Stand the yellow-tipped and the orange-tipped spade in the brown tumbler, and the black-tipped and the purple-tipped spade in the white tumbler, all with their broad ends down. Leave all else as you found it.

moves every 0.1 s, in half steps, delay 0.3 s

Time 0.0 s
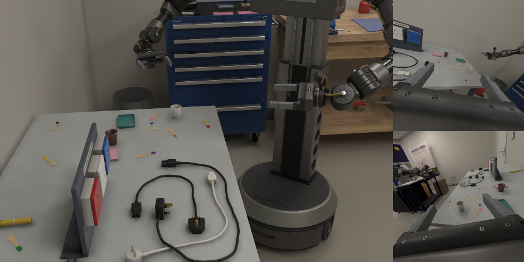C528 R456647682537507407407501463110e475595781 L560636573404507528527489596110e675609593

hold
L504492499499500498500
L509480499498500494500
L515460497499500491500
L522442496497500490500
L525434494
L525436494501500502500
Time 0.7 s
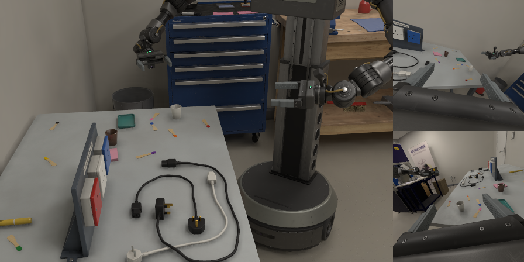C528 R456647682537507407407501463110e475595781 L561634572405510528527489596110e676608593

L520446493503500508500
L513460498503502510500
L508474497501502509500
L503488500
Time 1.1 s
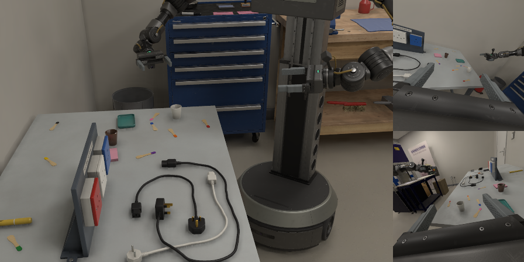C528 R456647682537507407407501463110e475595781 L566621571405512528527489596110e683602590

hold
hold
hold
B500500504
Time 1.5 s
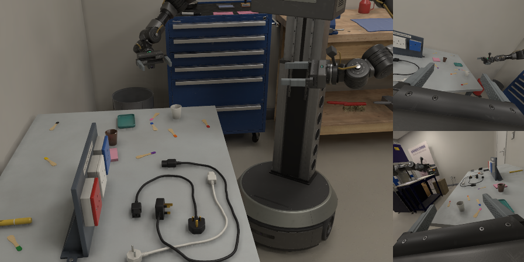C528 R456647682537507407407501463110e475595781 L567616571404508529528489595110e685601591

B500500513
B500500526
R502498496 L503500498 B500500538
L506500498 B500500550
B500500559
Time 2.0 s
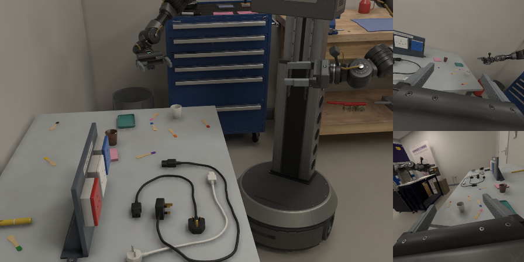C528 R457647678539507408408501461110e474595779 L570616570404508526525489596110e687601592

L504500499 B500500566
R502500499 B500500571
L503500500500498500500 B500500574
B500500576
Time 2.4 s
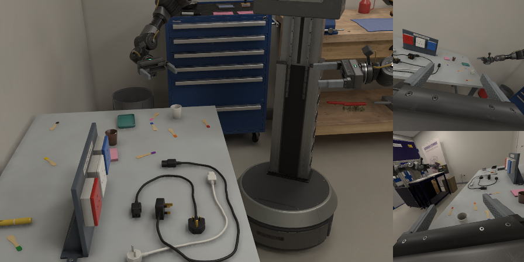C528 R465646653553507416415501447110e467596758 L595616565401507510510489599110e705601604

B500500574
B500500570
B500500563
L497500500 B500500555
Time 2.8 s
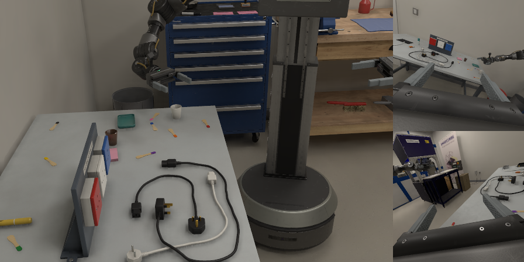C528 R484647622571507430430501429110e461596724 L631617565401507487486489598110e728601628

B500500546
R498500501 B500500535
R497500502 L497498500 B500500522
B500500509
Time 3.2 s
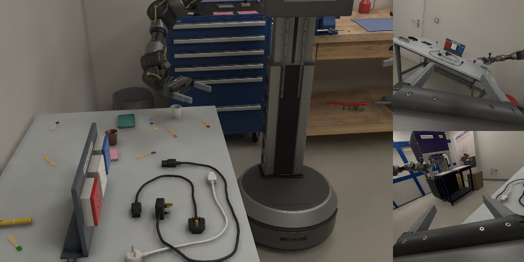C528 R504646600583507444444501417110e463596695 L658617571405507469468489594110e743601652

R495500504 L494498499500502500500 B503500499
R497500502 B508500492
B515500486
B522500480
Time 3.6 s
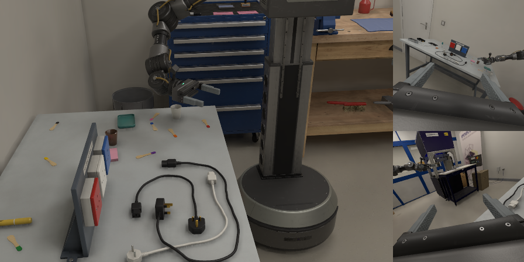C528 R511646594586507449449501414110e465595684 L666616574407507464463489592110e748601662

B528499474
B534499469
R497502500 L496500498 B540499465
B546498461
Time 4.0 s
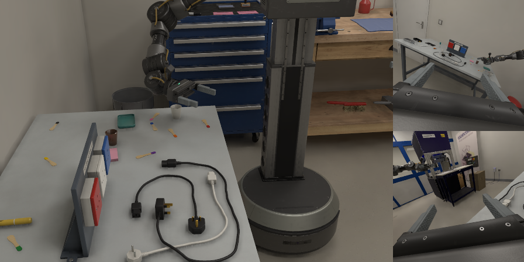C528 R505646592583507445445501417110e464595683 L660616564405507469468489594110e746601651

R499502498 L498502497 B550498455
B555498452
B558497449
B563497444
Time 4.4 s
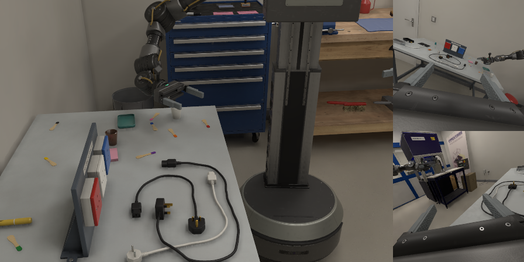C528 R492646587576507436435501424110e462595682 L642616541402507480479489597110e738601620

B566496443
B568496441
R497502500 B570496439
B571496439
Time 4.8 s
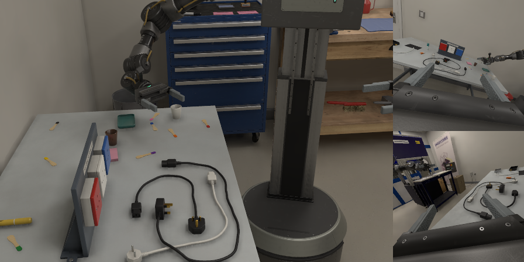C528 R472646581565507424424501435110e458595681 L613616512400507496495489599110e721601575

R498500501 B571496438
B573496437
L497500502 B572496438
B570496438
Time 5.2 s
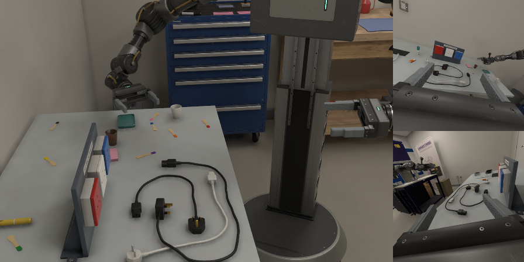C528 R448646579549507413413501451110e454595680 L573617484401507515514489598110e692601527

B569496439
B567496442
B563496445
B560496448
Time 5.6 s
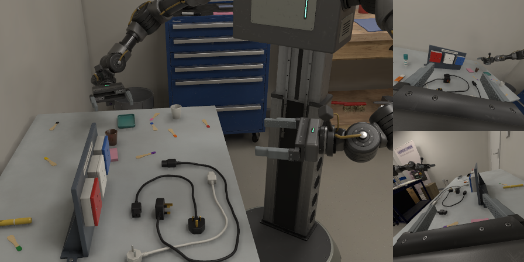C528 R424646582532507405405501468110e449595680 L529617465406507534533489594110e653601483

L501498502 B556497452
B552497456
B547497460
B542498465
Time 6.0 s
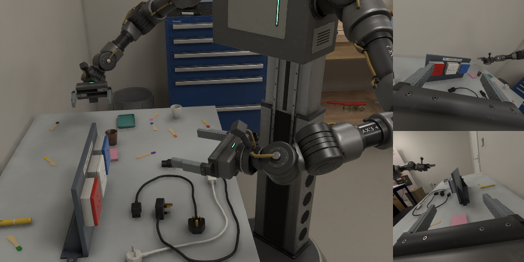C528 R404647589515507401401501485110e445595681 L487617455413507549548489587110e612601451

R503498500 L504498502 B536498471
B530498475
B524499480
B517499488
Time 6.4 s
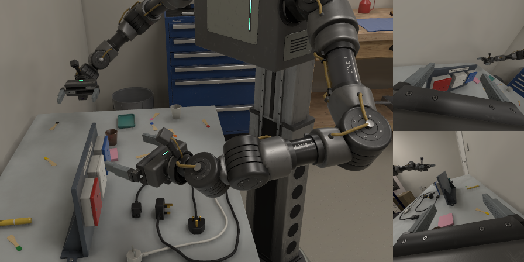C528 R390647595503507400400501497110e442595681 L456617452420507559559489580110e577601432

R502498499 L507498500 B511499492
hold
hold
hold
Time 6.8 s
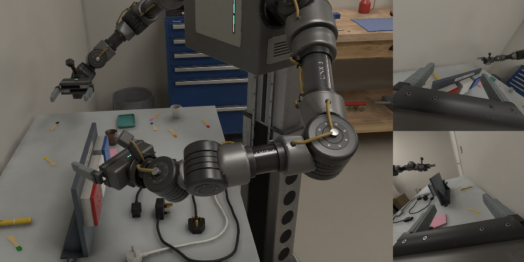C528 R383647598497507400400501503110e440595682 L441617452423508564563489577110e559601425

hold
L497500500
hold
hold
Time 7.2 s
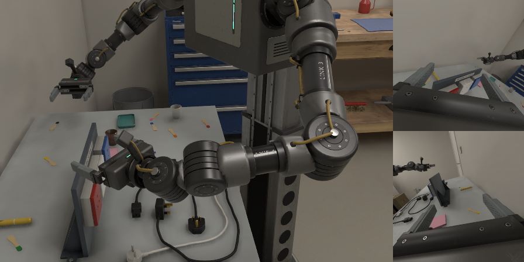C528 R383646598497507400400501503110e439595681 L442616452423507564563489577110e558601424

hold
hold
hold
hold
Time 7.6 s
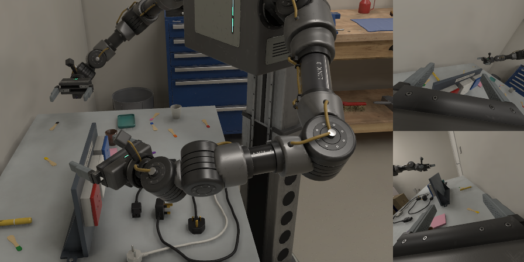C528 R383647598497507400400501503110e440595682 L441617452424507564563489577110e558601424

R496506488506496501460 B500500500
R492514476513490501460
R488522464523482501460
R487528458532474504460
R485530456538470504460
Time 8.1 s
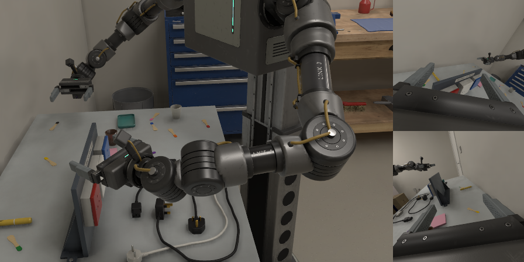C528 R383647598498508400400501502110e439595681 L441617452424507564563489577110e557601424

R485532459540470508460
R487530458543466511472
R485530456544464513500
R481530454545460517500
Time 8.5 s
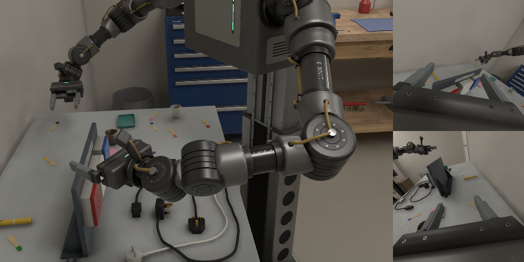C528 R380652589513528405401501486064e425590672 L441617452424507564563489577110e557601424

R480534453545458521500e423450368
R476534450545456524500e435444357
R475538449543456528500e449446352
R475546449538460529500e467466353
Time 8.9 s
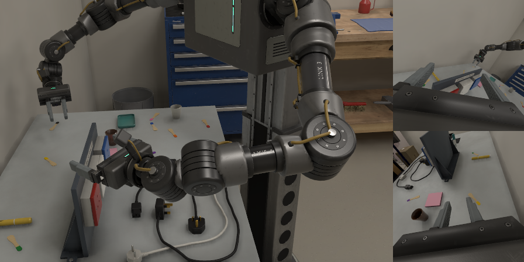C528 R377659581532555423407500462036e409583652 L441616452424507564563489577110e557601424

R481560454529468526500
R492566461517478517500
R503562473509488509500
R507550485
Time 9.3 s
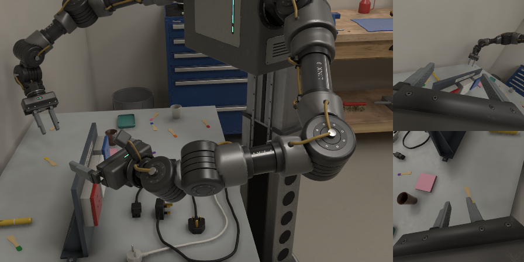C528 R372667571538580454423500437036e398573623 L441617452424507564563489577110e557601424

R507532492
R505516496
hold
hold
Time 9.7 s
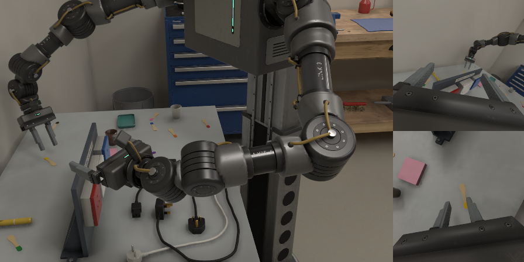C528 R371679566536586465430500429036e399580608 L441617452424507564563489577110e557601424

hold
hold
R499502498
R496504495
R494504495
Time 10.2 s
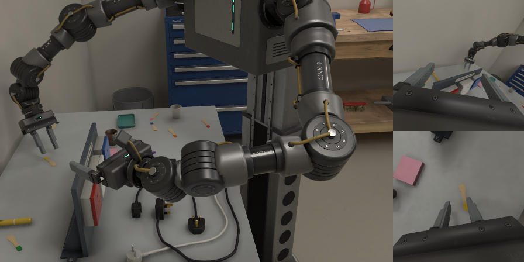C528 R371681565536587465430500429036e400581607 L441617452424507564563489577110e557601424

R494504495500502500500
R494506495e501502494
R494506495e502504493
R492504496500502500496e505508489
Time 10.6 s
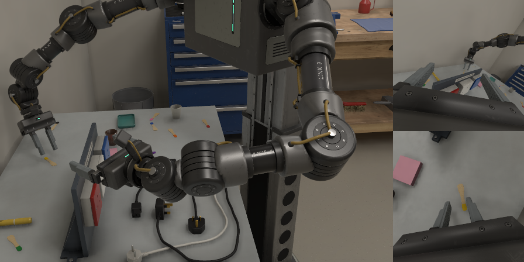C528 R370682564536586465430500429036e400583605 L441617452424507564563489577110e557601424

R491504494e507512485
R494506495e507512485
R498508497500500503496e508514487
R500510500e507514492
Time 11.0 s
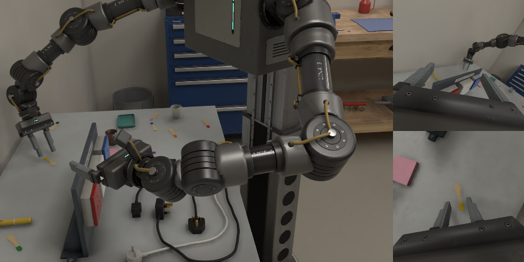C528 R369683563535586464428500430032e401584603 L441616452424507564563489577110e557601424

R500512500500500500496e507514492
R500512500e507514490
R500512500500500500496e509514491
R500512500e509516491
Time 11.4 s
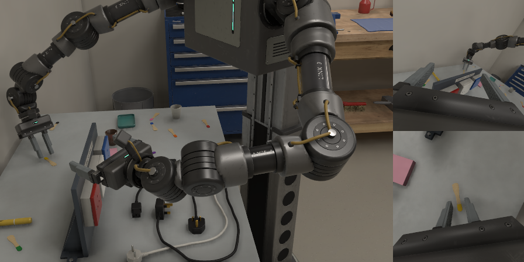C528 R368685563534587464428499430024e402587600 L441617452424507564563489577110e557601424

R500512500e509518491
R500512500e509518491
R500500500e500498500 L500500500
hold
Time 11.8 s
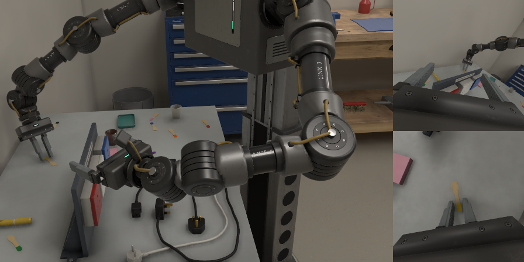C528 R368687563535587464428500430020e404590598 L441617452424507564563489577110e557601424

hold
hold
hold
hold
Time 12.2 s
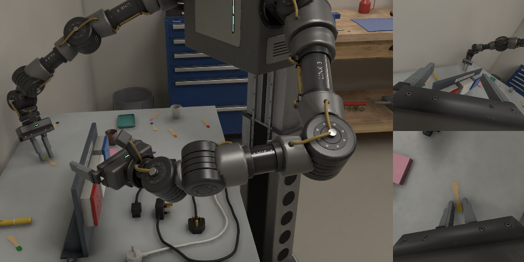C528 R368687563535587464428500430020e404590598 L441617452424507564563489577110e557601424

R500502500
R500504500500500500496e500502500
Re501504502
hold
R499504498500500500496
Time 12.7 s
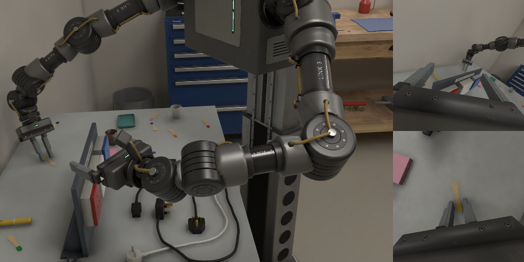C528 R368687563535587464428500430021e404590598 L441617452424507564563489577110e557601424

hold
R499504498500500500496
hold
R500506500500500500497
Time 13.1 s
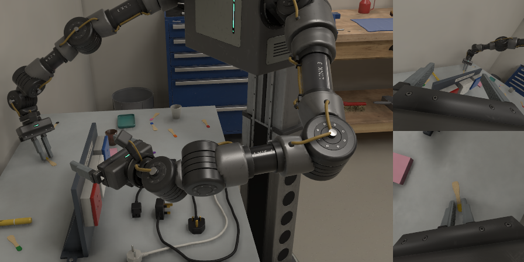C528 R368687563535587464428500430014e404590598 L441617452424507564563489577110e557601424

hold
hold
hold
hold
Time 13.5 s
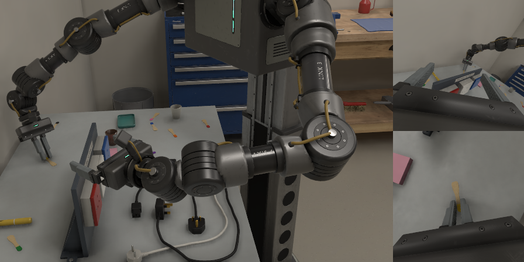C528 R368687563535587464428500430011e404591598 L441617452424507564563489577110e557601424

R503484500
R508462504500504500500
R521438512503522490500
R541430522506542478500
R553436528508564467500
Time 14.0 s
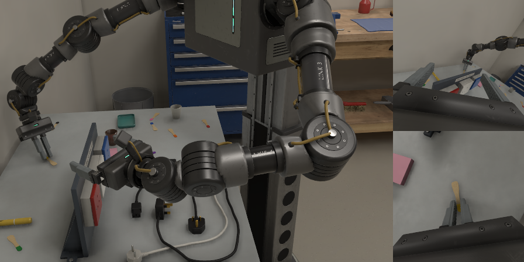C528 R369685563535587464428500430011e404589599 L441617452424507564563489577110e557601424

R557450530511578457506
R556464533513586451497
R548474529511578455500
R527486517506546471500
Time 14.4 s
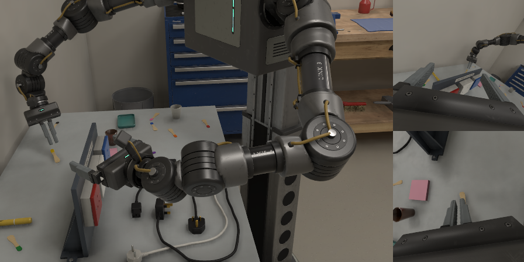C528 R377673567535583456410516459007e398577621 L441617452424507564563489577110e557601424

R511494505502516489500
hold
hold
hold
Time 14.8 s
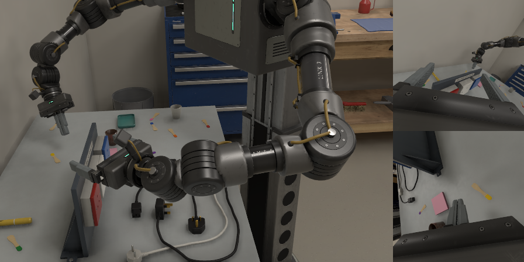C528 R385668572534577446408540500000e403579642 L441616452424507564563489577110e557601424

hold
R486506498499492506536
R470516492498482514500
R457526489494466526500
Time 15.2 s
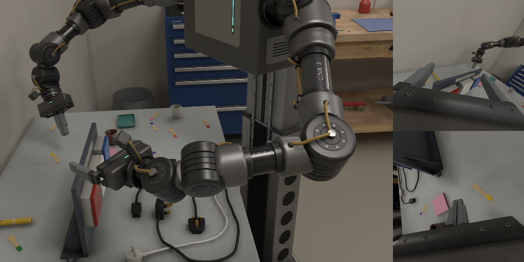C528 R385668571534577446409541501000e403579642 L441617452424507564563489577110e557601424

R455532489492452536500
R459534491492444540500
R466534495494446539500
R476528498494454532500
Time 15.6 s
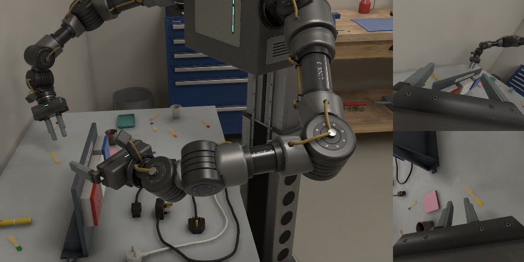C528 R378672570533580450406528483033e401579635 L441617452424507564563489577110e557601424

R484524499497466522500
R492518499498480514500
R497512500499490506500
R498506501500496503500
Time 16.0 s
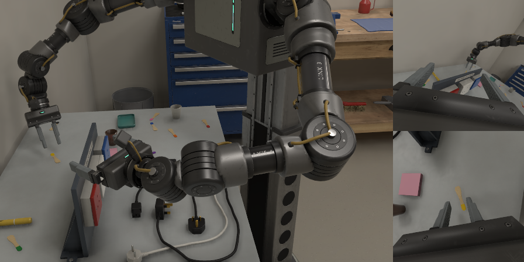C528 R372679569529585457414504450036e399579623 L441617452424507564563489577110e557601424

hold
hold
hold
R501512502500500500496
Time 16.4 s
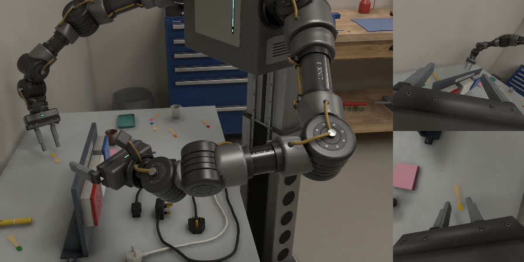C528 R371681569528587459417500444036e399580620 L441617452424507564563489577110e557601424

R501524502
R501530502502500499500
R500524500502500499496
R500518500
R500512500500500500496
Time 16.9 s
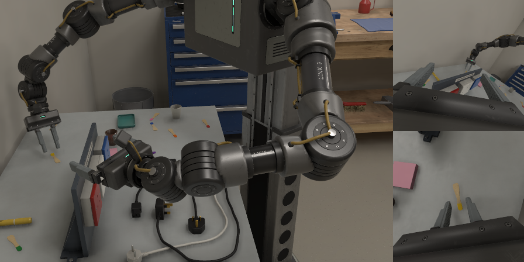C528 R371683569528587459417500443032e400582619 L441617452424507564563489577110e557601424

R500506500
R498504501500500500496
hold
R501504502500502500496
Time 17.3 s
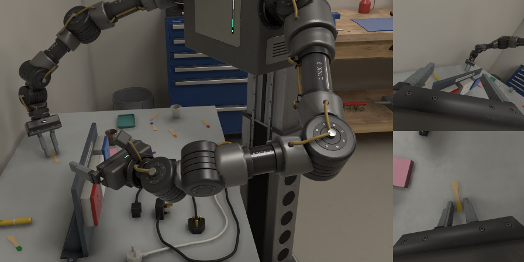C528 R371687569529587459418501443024e401585616 L441617452424507564563489577110e557601424

hold
R501504502500500500496
R501504502
R500504500502500499497
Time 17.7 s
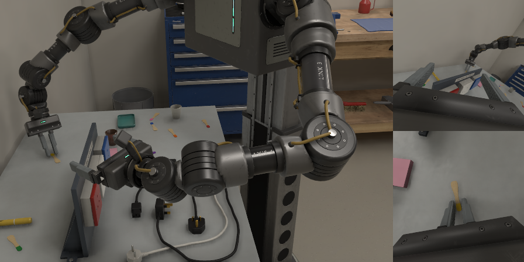C528 R371687569528586459417500444016e401586616 L441617452424507564563489577110e557601424

hold
hold
R501504502500500500497
hold
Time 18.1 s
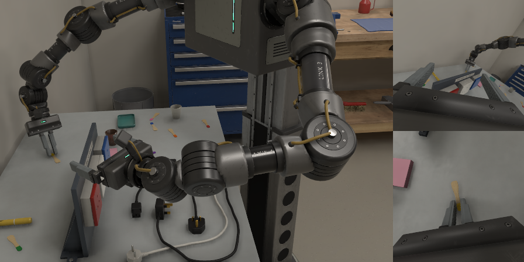C528 R371687569529586458417500444012e401586616 L441617452424507564563489577110e557601424

hold
R502484503
R508462504502504499500
R520438510501518492500
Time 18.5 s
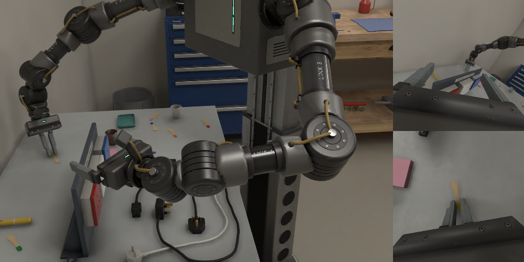C528 R371687569529586458417500444011e401586616 L441617452424507564563489577110e557601424

R536428518502538479500
R548436525504560465500
R555450524505576456500
R555466524506582451500
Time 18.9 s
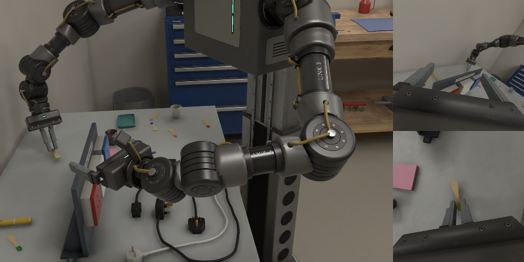C528 R373681570528586458415503448011e400580624 L441617452424507564563489577110e557601424

R552472524507584448500
R550474525506582444500
R549474523505582442500
R549476523506582441500
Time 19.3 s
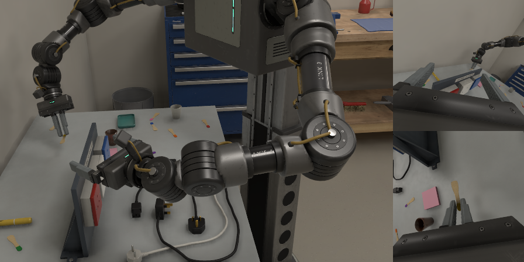C528 R383670575528580446405529495011e404578646 L441617452424507564563489577110e557601424

R548478525505580439500
R545478524504578438500
R545478524504578438500
R547478523504578435500
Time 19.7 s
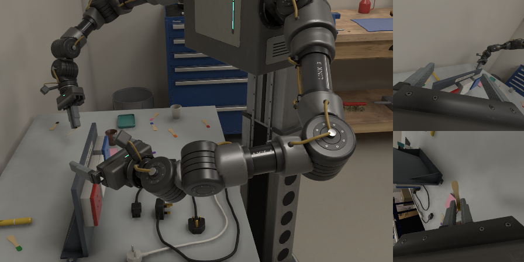C528 R394665579523572435436562545011e414579664 L441617452424507564563489577110e557601424

R548478525503576433500
R545478524502574434500
R546478526500574436500
R546478526499574434500
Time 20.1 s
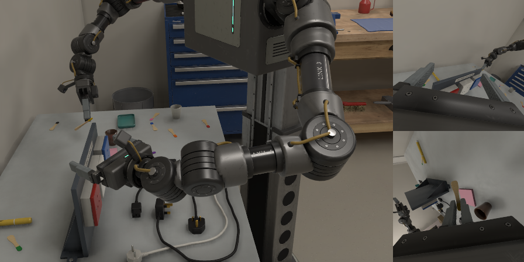C528 R403660584514566426500575566011e423575677 L441617452424507564563489577110e557601424

R547480527498574432500
R546482526495572432500
R546484526495572432500
R541490522494566438500
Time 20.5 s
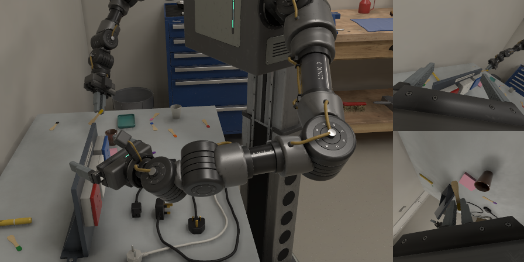C528 R413656589503562421565559548011e430568685 L441617452424507564563489577110e557601424

R533498515495558446500
R522512503496542461500
R509524496497526475500
R501524492
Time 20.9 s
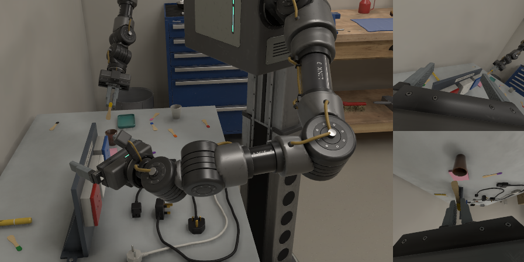C528 R422652594491560420598520504011e434562690 L441617452424507564563489577110e557601424

R498516494
R499508496500500500500
hold
hold
